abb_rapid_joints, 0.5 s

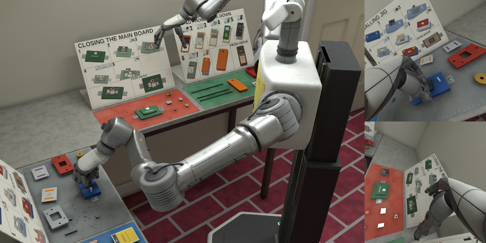R joints 9 135 -30 134 76 -19 56, 483 -475 241, 0 0 -100, 100 0 0, 104, tips 9 -10 133, 25 112 135, 7 113 135, -11 113 131. L joints 62 47 -76 105 33 -89 115, 702 200 30, 9 -5 -99, -78 -63 -4, 0, tips 18 -39 123, 19 -64 124, 7 -47 72, -11 -44 64. Torso joints 668. Base. Camera 277 1295 1096, 7 -81 -58, -100 -9 1
T_ROB_R: MoveAbsJ [9.4,135.2,-30.5,134.4,76.3,-18.7,56.3], vmax, fine, tool0;
T_ROB_R: g_MoveTo 103.7;
T_ROB_R: Set_thumb [8.8,-10.0,133.1];
T_ROB_R: Set_index [24.9,112.3,134.9];
T_ROB_R: Set_middle [6.5,112.7,135.3];
T_ROB_R: Set_ring [-11.4,113.1,131.3];
T_ROB_L: MoveAbsJ [61.7,47.0,-75.8,104.6,33.4,-89.1,115.4], vmax, fine, tool0;
T_ROB_L: g_MoveTo 0.0;
T_ROB_L: Set_thumb [17.7,-39.2,122.9];
T_ROB_L: Set_index [18.5,-63.7,124.4];
T_ROB_L: Set_middle [7.1,-47.1,71.9];
T_ROB_L: Set_ring [-10.9,-44.4,64.5];
Set_torso [667.6];
Set_base [0.0,0.0,0.0];

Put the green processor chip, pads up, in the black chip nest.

T_ROB_R: Set_thumb [8.8,-9.9,133.1];
T_ROB_L: MoveAbsJ [61.5,46.4,-76.6,104.0,32.4,-89.5,115.5], vmax, fine, tool0;
T_ROB_L: Set_thumb [17.7,-44.0,121.3];
T_ROB_L: Set_index [19.0,-58.9,122.4];
T_ROB_L: Set_middle [7.1,-47.1,71.8];
T_ROB_L: Set_ring [-10.9,-44.4,64.4];
